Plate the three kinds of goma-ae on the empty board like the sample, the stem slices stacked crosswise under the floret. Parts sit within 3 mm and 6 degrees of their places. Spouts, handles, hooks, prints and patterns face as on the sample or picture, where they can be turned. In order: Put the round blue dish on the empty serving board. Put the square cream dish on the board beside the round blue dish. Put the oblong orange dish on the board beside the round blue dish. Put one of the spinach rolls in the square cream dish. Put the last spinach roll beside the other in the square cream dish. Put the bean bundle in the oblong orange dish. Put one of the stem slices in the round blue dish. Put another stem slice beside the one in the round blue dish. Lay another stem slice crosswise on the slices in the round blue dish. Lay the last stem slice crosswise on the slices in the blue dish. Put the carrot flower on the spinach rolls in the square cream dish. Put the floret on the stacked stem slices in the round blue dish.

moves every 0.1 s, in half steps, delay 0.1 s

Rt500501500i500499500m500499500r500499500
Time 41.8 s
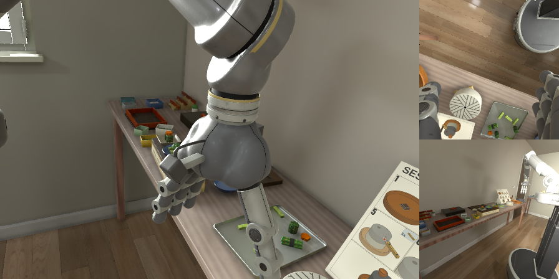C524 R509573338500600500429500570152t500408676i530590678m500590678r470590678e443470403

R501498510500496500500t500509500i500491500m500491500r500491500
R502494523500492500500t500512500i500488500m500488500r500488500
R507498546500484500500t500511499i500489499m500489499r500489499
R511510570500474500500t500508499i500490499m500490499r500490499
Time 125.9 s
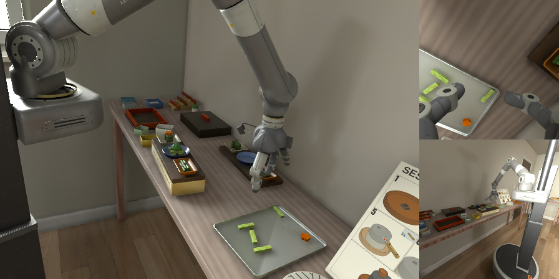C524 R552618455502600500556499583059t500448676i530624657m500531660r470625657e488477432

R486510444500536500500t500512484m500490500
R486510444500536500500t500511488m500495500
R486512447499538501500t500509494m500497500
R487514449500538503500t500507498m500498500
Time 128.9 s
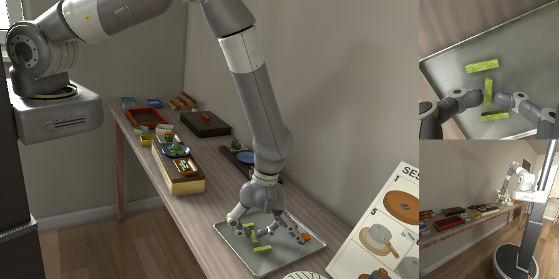C524 R543641417500600500600500509015t500480658i530620661m500518660r470622659e492487418

Rt500504500m500495500r500503497
Rt500504500m500495500
Rm500495500
Rt500504500m500495500
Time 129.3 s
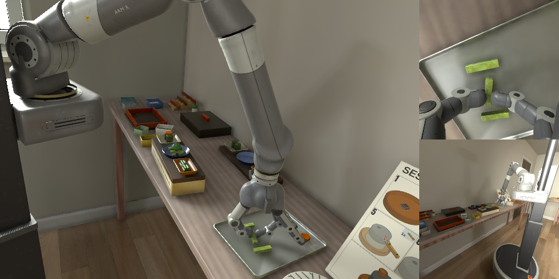C524 R543641417500600500600500509004t500485658i530620661m500512660r470621660e492487418

Rt500504500
Rt500504500
R500496500t500501499i500504496m500498499r500503497
R500488500i500502498m500497499r500501499
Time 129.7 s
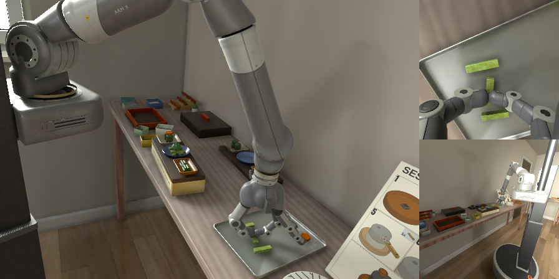C524 R543640417500600500600500509000t500488658i530620661m500509660r470621661e492487418

R500478500i500501499
R499472501t500501499i500501499r500501499
R499468501r500501499
R500468500500502500500i500502498r500501499
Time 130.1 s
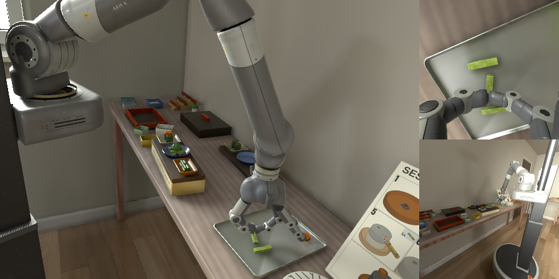C524 R543636417500600500600500509000t500488658i530618663m500508660r470619662e490484418

R501480499
R500494500500500500500r500502498
Ri500504497
hold
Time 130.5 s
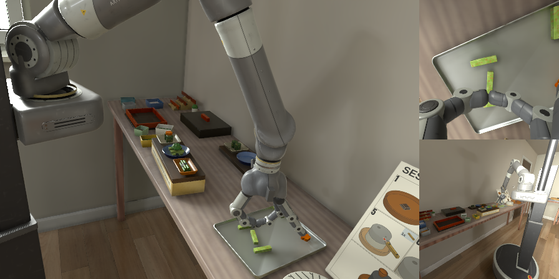C524 R543632417500600500600500508000t500488658i530615665m500508660r470616664e488480419

Ri500505496r500505496
Rt500499499m500501499r500505496
Rt500495500i500504496m500506500r500505496
Rt500493500i500505495m500510500r500505496
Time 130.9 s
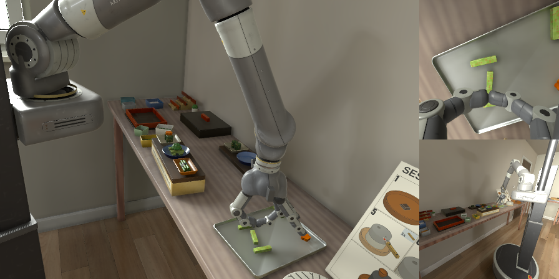C524 R543632417500600500600500508000t500487658i530620662m500508660r470617664e488480419

Rt500493500r500505496
Ri500503497r500505496
Rr500504496
Rr500503497
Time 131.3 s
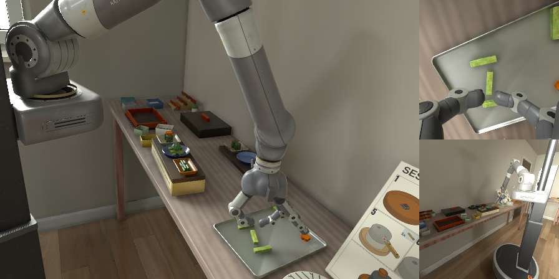C524 R543632417500600500600500508013t500481658i530619662m500517660r470622660e488480419

R500502500i500506494
R501516501
R504532502
R501540501
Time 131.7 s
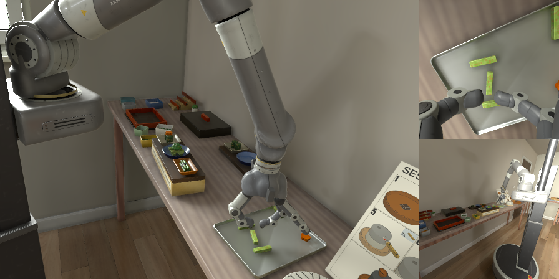C524 R543633417500600500600500508015t500480658i530618662m500518660r470625657e489482419

R500538500
R500530500
R500520500
hold
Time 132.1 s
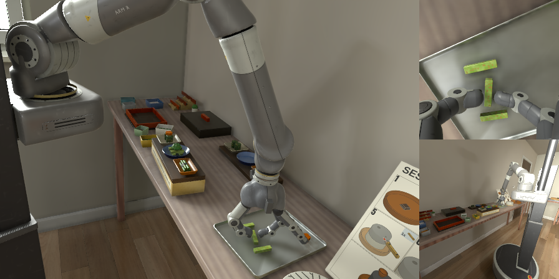C524 R544641417500600500600500508015t500480658i530619662m500518660r470625657e493488419

hold
Ri500506494
Ri500504497
Ri500503497
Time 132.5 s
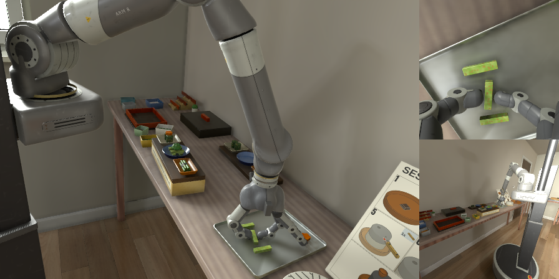C524 R544642417500600500600500508015t500480658i530619662m500518660r470625657e493488419

R500494500499498501500i500504497
R500488500i500503497
R500490500
hold
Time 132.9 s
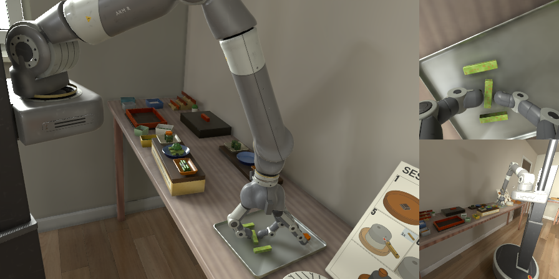C524 R544641417500600499600500509015t500480658i530623658m500518660r470625657e493488419

Ri500501499
hold
Rt500504500m500496500
Rt500505500m500495500
Rm500495500
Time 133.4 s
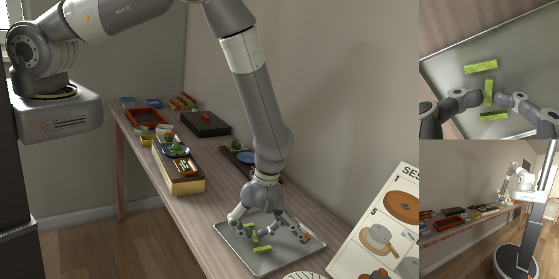C524 R544641417500600499600500509014t500480658i530625657m500517660r470625657e492487419

Rt500504500m500495500
Rt500504500m500495500
Rm500495500
Rt500500499i500498501m500498498r500498502
Ri500495504r500495504
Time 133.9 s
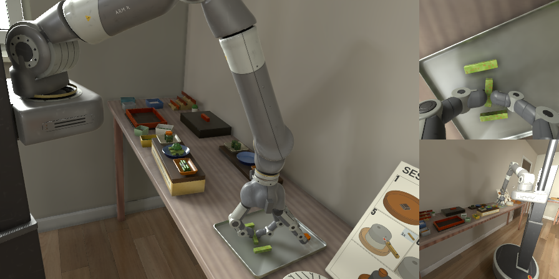C524 R544641417500600499600500509004t500485658i530625657m500512661r470625657e492487419

Ri500495505m500498497r500494505
R500494500t500501499i500497503m500497499r500494505
R500486500i500495504r500496503
R500478500i500499501r500497503
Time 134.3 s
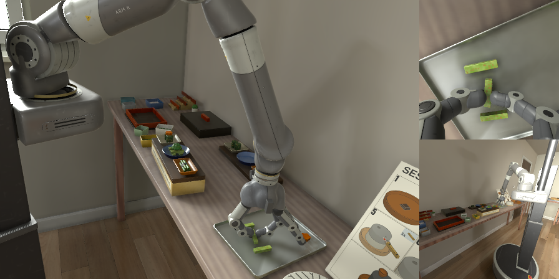C524 R544640417500600499600501509004t500484658i530621660m500511660r470619661e492487419

R500472500
R500468500
R500468500i500503498r500501499
R500478500
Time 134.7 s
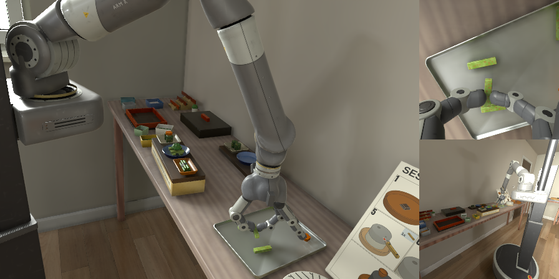C524 R544635417500600499600500509004t500484658i530619662m500511661r470617664e490483419

hold
hold
Ri500499501r500504497
hold
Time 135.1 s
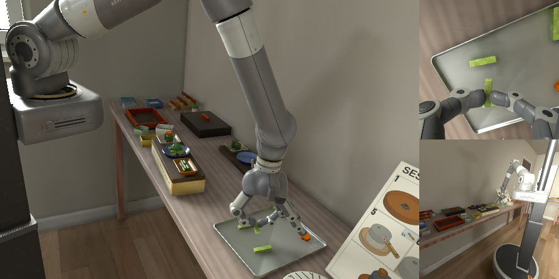C524 R544632417500600499600500509004t500484658i530619662m500511661r470615665e489481419

R501492507500504500500
R501484516500510500500i500500499
R502480528500520500500
R503480541501528501500
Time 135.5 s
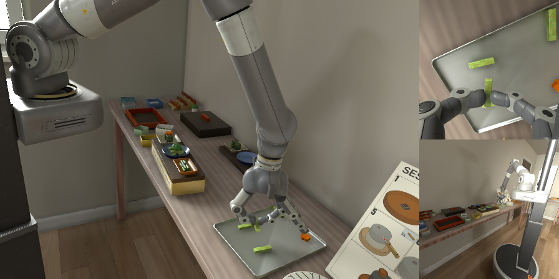C524 R544630419500600500600500506004t500484658i530618663m500511661r470619662e488480421

R506480547500534503500
R507482551499536501500e497490538
R505484553500536500500e497492535
R504486548501536501500
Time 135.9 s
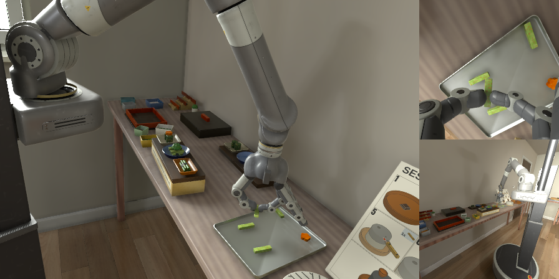C524 R545626429499600500598501481004t500484658i530614666m500511661r470619662e488477429

R506486547501536501500
R506488550501536501500
R504490548500536500500
R504490548500534500500
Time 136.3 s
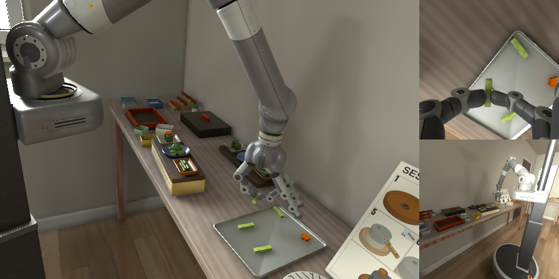C524 R546623439498600501589502455004t500484658i530614666m500511661r470619662e487476437

R506492547501534501500
R506492547501536501500
R504494545500536500500
R504494548500536500500
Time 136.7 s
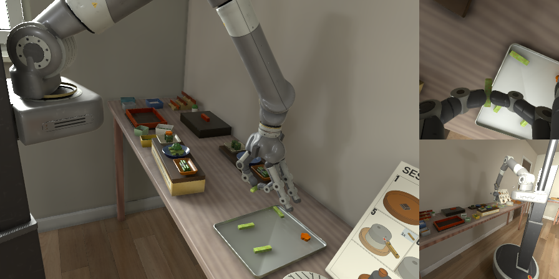C524 R547621450497600502573503432004t500484658i530614666m500511661r470619662e486476446

R503496547501536501500
R504496545503536500500
R506496544501536499500
R506496547500536500500
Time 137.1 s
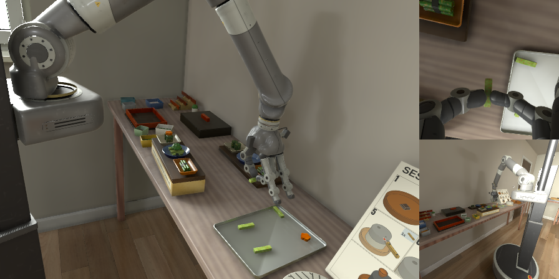C524 R548620460498600503551504414004t500484658i530614666m500511661r470619662e485476454

R503498547500536500500
R503498547503536500500
R504498545503536500500
R506498544500534500500
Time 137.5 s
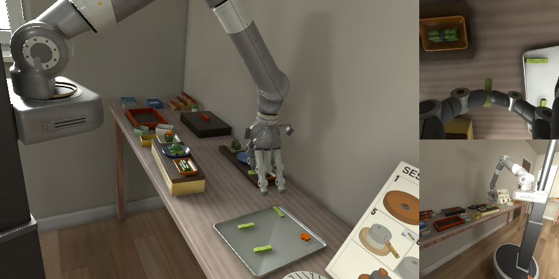C524 R549620471499600505526505403004t500484658i530614666m500511661r470619662e484477462

R506498547500534500500
R504498548501536499500
R504500545501536499500
R503500544501536499500
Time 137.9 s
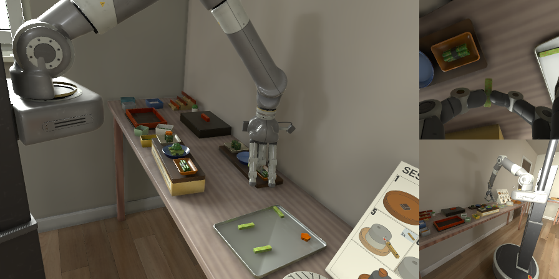C524 R550619481500600505498505400004t500484658i530614666m500511661r470619662e482479471

R503502547501536499500
R506500547501536499500
R504502548501536499500
R504504548500536500500
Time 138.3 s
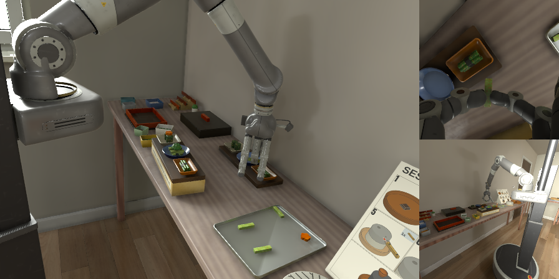C524 R551619491502600506471507405004t500484658i530614666m500511661r470619662e479482479

R504504548501536499500
R504504548501536499500e491518531
R506504547501536499500
R506506550501536499500
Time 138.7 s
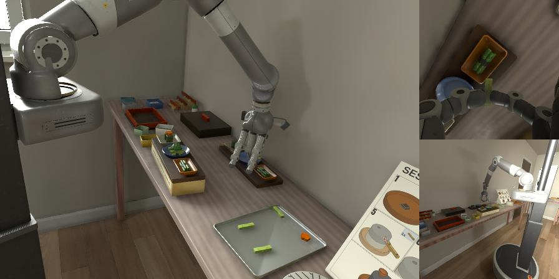C524 R552620502504600506445507417004t500484658i530614666m500511661r470619662e476486487

R504510551501536499500
R504510551501536499500
R504512551501536499500
R506512550501534499500
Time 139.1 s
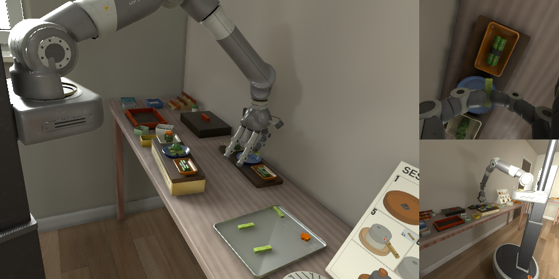C524 R553622513506600505424508435004t500484658i530614666m500511661r470619662e473492495

R504516548501532499500
R503516541499528499500
R502516528499518499500
R502514517501510499500
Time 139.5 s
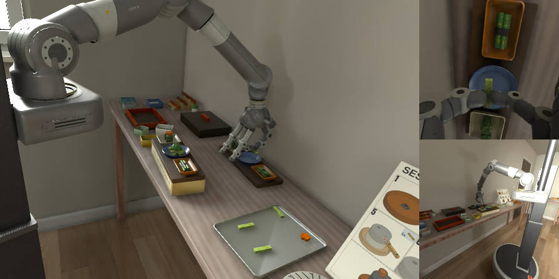C524 R554625523508600503411509456004t500484658i530614666m500511661r470619662e470500503

R503508506
hold
R499500501500500500500
hold
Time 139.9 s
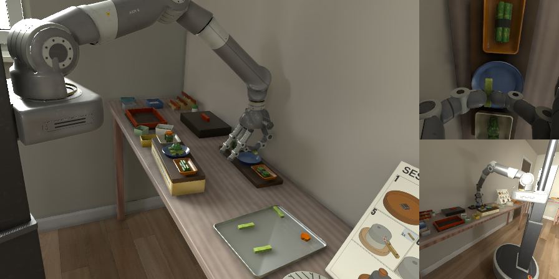C524 R555627525509600504409509460004t500484658i530614666m500511661r470619662e470502504

hold
R500514497
R500528497
R500534497
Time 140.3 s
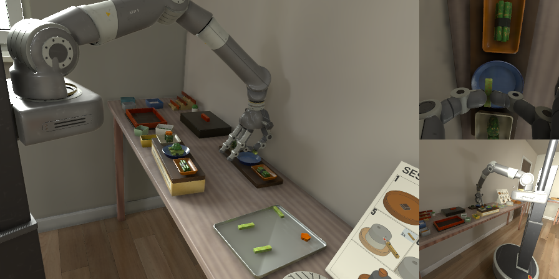C524 R555628525508600503409509460004t500484658i530614666m500511661r470619662e470503505

R501530499
R500522500
R500516500
R500508500500502500500
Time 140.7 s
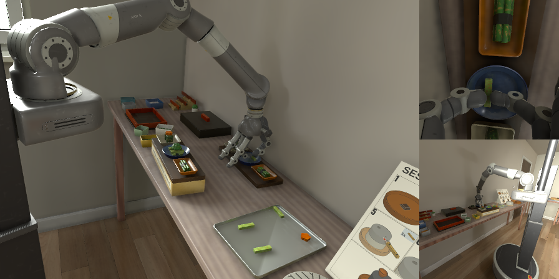C524 R555635525508600503409509460004t500484658i530614666m500511661r470619662e471507505

hold
hold
Rt500501500i500505496m500498499
Ri500502499m500499500
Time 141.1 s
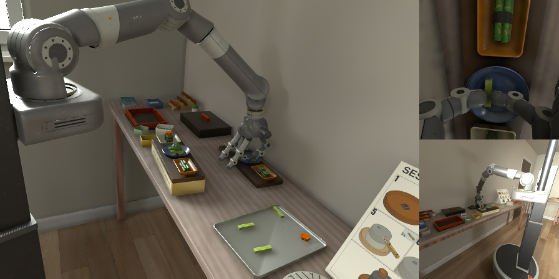C524 R555636525508600503408509461004t500484658i530614666m500511661r470619662e472508505

Rt500499500i500501500m500501500
Rt500498500m500503500
Rt500496500m500504500
Rt500497500i500503497m500506500r500502498
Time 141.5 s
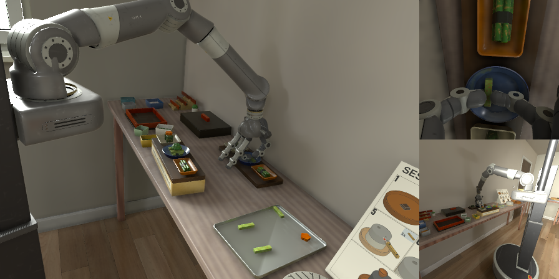C524 R555636525508600503408509461006t500483658i530614666m500512661r470619662e472508505

Ri500507494m500504500r500504497
Ri500506495r500504496
Rr500505496
R500498500i500505496
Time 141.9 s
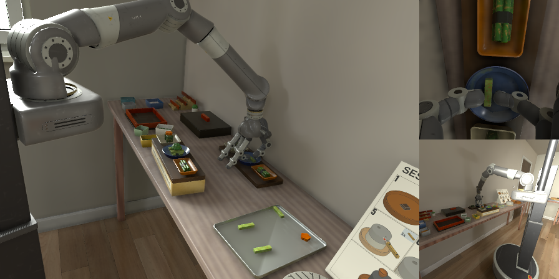C524 R555636525508600503408509461013t500481658i530616665m500517661r470621660e472508505

R500496500i500505496m500500499r500502498
R500490500i500505496r500501499
R500482500i500505496
R500474500i500505495
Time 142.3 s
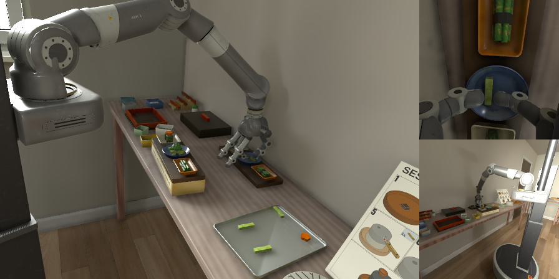C524 R555635525508600503408509461013t500480658i530620661m500517660r470624657e471507505

R500470500
R500470500i500504496
R500476500
R500486500i500505496
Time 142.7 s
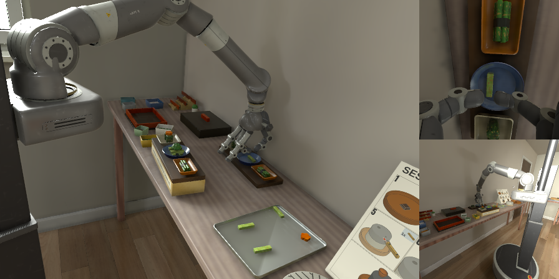C524 R555628525509600503408509461013t500480658i530620661m500517660r470624657e470503505

Ri500505496
Ri500505496
Ri500502498
R499498501t500496500m500505500
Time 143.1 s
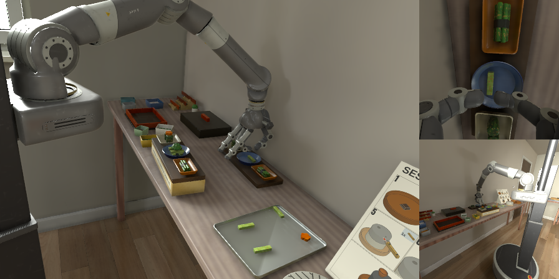C524 R555627525508600503408509461013t500480658i530624657m500517660r470624657e470502505

R493494507t500491500m500509500
R485490517500500503500t500492500
R471494536498500504500
R459502555497500506500
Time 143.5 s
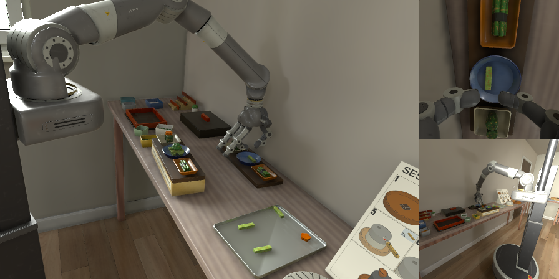C524 R552626528507600503408508461028t500474658i530625657m500524660r470624657e468502505

R450506572497498506500
R452502578498498507500
R462496574497500508500
R477494563497500506500
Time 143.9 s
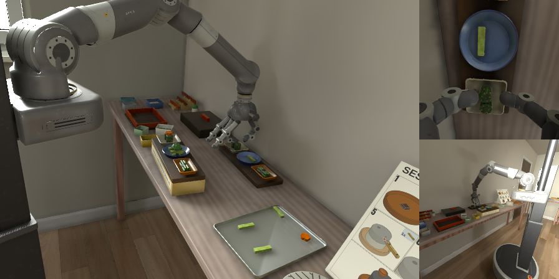C524 R542626543502600501408503460030t500472658i530625657m500526660r470624657e462505511

R486502543498500504500
R494510522
R498508507
R501502501
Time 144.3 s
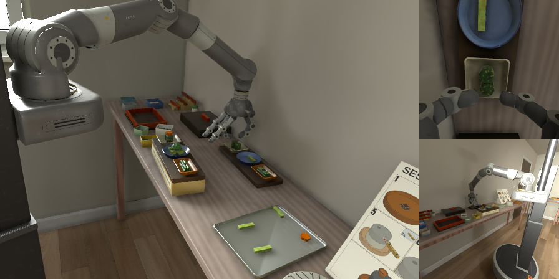C524 R539627551500600499408499461030t500472658i530625657m500526660r470624657e461510514

hold
hold
R501512501
R501524501
R500530500
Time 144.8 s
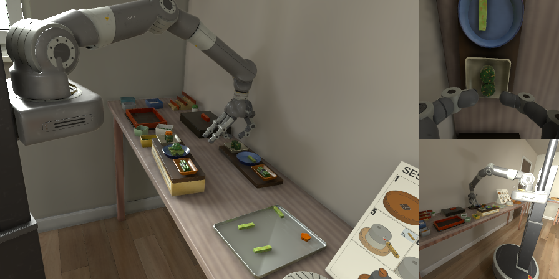C524 R540628551500600500408500460030t500472658i530625657m500526660r470624657e462511514

R500526500
R500520500
R500514500
R500506500
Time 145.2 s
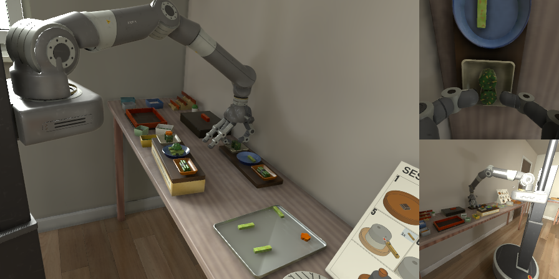C524 R539634551500600500408500461030t500472658i530625657m500526660r470624657e463515514

hold
hold
R500500500
Rt500506500m500496500
Rm500495500
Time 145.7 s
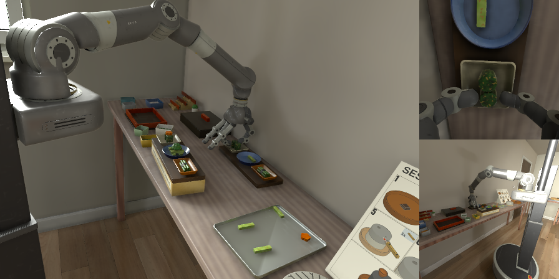C524 R539635552500600500408500460030t500472658i530625657m500526660r470624657e463516514

Rt500506500
Rm500495500
Rt500499499i500499501m500498499r500499501
Ri500495504r500495504
